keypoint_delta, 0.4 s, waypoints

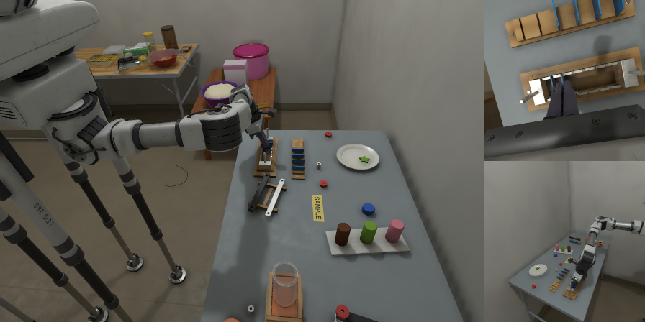R 35 690 898, 35 94 -5, -13 -1 -99, 1. Base. Camera 736, -6 65 76, 100 9 0

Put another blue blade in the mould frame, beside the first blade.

R500508500499500495500500504 B500500500
